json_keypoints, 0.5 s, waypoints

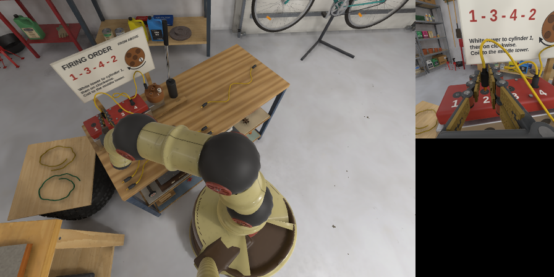R 761 216 193, 99 -12 -7, -12 -99 0, 15. Base. Camera 29 154 959, 37 -30 -88, -62 -79 0
{"arm": {"points": [642.6, 230.6, 201.1, 763.5, 233.1, 192.7, 759.1, 198.1, 192.8]}, "base": [0.0, 0.0, 0.000]}

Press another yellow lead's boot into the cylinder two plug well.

{"arm": {"points": [674.1, 218.6, 184.9, 794.4, 224.8, 182.9, 793.7, 204.5, 182.9]}, "base": [-0.1, 0.1, 0.000]}
